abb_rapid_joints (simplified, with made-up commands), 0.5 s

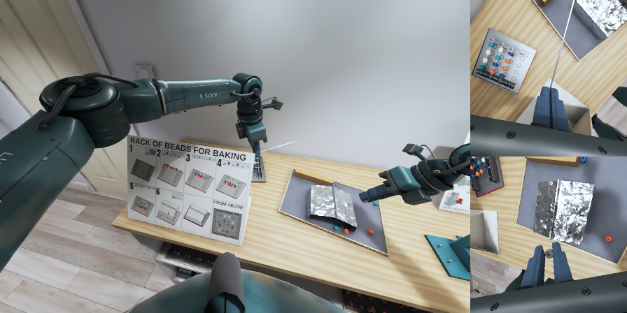R joints 91 96 -100 115 -76 61 16, 379 -382 181, 27 37 -89, 2 -93 -38, 13. L joints 99 -2 -102 59 -71 73 -23, 533 -90 227, 4 -21 -98, -99 -16 0, 1. Torso joints 486. Base. Camera 114 -3 572, 76 -3 -65, -4 -100 0
T_ROB_R: MoveAbsJ [91.1,96.1,-99.6,115.3,-76.4,60.7,15.8], v10, fine, tool0;
T_ROB_R: g_MoveTo 13.2;
T_ROB_L: MoveAbsJ [99.1,-1.7,-102.1,59.1,-71.3,72.9,-22.7], v10, fine, tool0;
T_ROB_L: g_MoveTo 0.9;
Set_torso [486.0];
Set_base [0.0,0.0,0.0];

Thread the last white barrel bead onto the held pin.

T_ROB_R: MoveAbsJ [92.9,85.9,-94.1,101.5,-53.8,67.5,21.9], v200, fine, tool0;
T_ROB_R: g_MoveTo 10.5;
T_ROB_L: g_MoveTo 0.0;
Set_base [0.0,0.1,0.0];
